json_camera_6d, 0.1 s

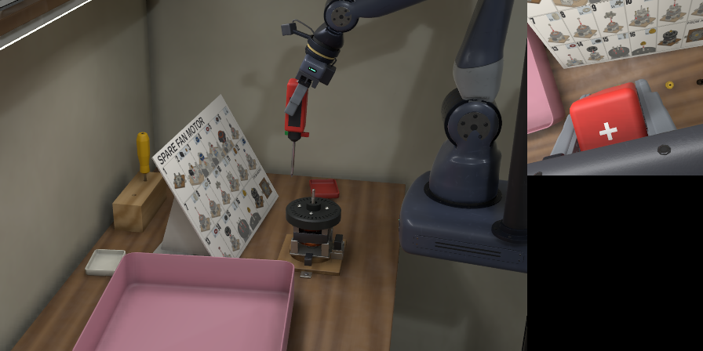R 61 -149 1737, -42 80 43, 16 -40 90, 42. Base. Camera 912, 0 -91 -41
{"arm": {"position": [0.061, -0.149, 1.737], "rotation": [-0.891, -0.453, -0.038, 0.165, -0.400, 0.902], "gripper": 0.042}, "base": [0.000, 0.000, 0.000]}

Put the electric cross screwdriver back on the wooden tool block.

{"arm": {"position": [0.023, -0.184, 1.742], "rotation": [-0.852, -0.518, -0.073, 0.169, -0.404, 0.899], "gripper": 0.032}, "base": [0.000, 0.000, 0.000]}
